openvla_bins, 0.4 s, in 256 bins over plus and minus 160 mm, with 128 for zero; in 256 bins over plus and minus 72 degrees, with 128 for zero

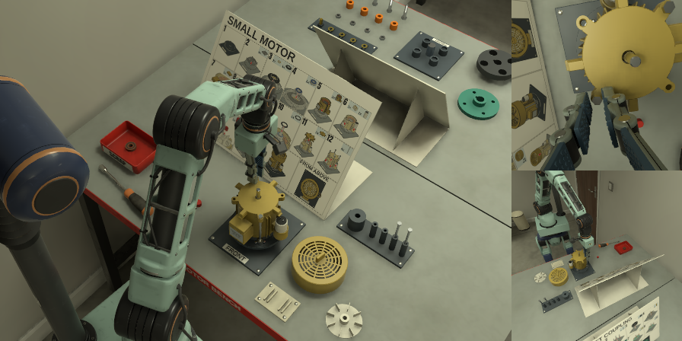R 0 6 1626, -1 62 79, -55 65 -52, 16. Base. Camera 1458, 1 -62 -78

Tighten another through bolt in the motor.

128 128 128 128 73 58 29 128 128 128
